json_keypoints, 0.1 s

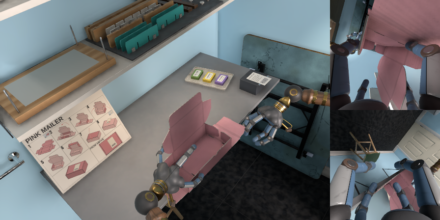R 605 -270 890, 30 76 -57, 21 53 82, 80, tips 0 -50 179, 50 0 179, 0 50 179, -50 0 179. L 725 107 991, 21 -92 -33, 36 39 -85, 162, tips 0 88 180, 96 -2 179, 0 -94 180, -95 0 180. Base. Camera 218 594 1940, 56 -48 -67, -73 -67 -13
{"right": {"points": [569.1, -361.3, 959.0, 594.3, -296.5, 849.2, 615.7, -243.2, 931.0], "thumb": [0.0, -49.8, 178.7], "index": [49.9, 0.0, 179.0], "middle": [0.1, 49.7, 178.7], "ring": [-49.6, -0.1, 179.2]}, "left": {"points": [699.1, 217.0, 1030.9, 757.3, 142.5, 913.6, 691.8, 71.2, 1068.1], "thumb": [0.0, 88.0, 180.1], "index": [95.5, -1.9, 179.2], "middle": [-0.4, -93.9, 179.7], "ring": [-95.4, -0.2, 179.7]}, "base": [0.0, 0.0, 0.000]}

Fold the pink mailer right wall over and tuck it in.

{"right": {"points": [570.6, -361.8, 991.0, 596.2, -296.8, 881.4, 614.0, -242.6, 963.1], "thumb": [0.0, -49.6, 179.0], "index": [50.0, 0.2, 179.3], "middle": [0.1, 49.6, 178.8], "ring": [-49.7, 0.0, 179.2]}, "left": {"points": [698.4, 215.4, 1026.6, 757.6, 142.2, 904.3, 689.2, 67.5, 1069.8], "thumb": [0.0, 97.4, 178.9], "index": [95.8, -0.2, 179.3], "middle": [-0.4, -95.9, 179.1], "ring": [-97.2, -0.2, 179.1]}, "base": [0.0, 0.1, 0.000]}
